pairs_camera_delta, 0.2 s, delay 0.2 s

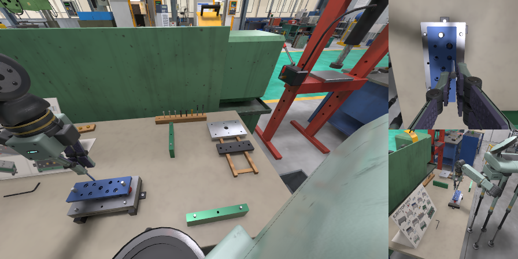R -307 101 353, 0 73 68, -14 -68 72, 8. Base. Camera 503, 0 -74 -67

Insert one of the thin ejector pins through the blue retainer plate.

position x=-2 y=+6 z=-4 rotation rx=-0.5 ry=+0.1 rz=-0.1 grip=-2 | base forward=+0 left=+0 turn_left=+0.0
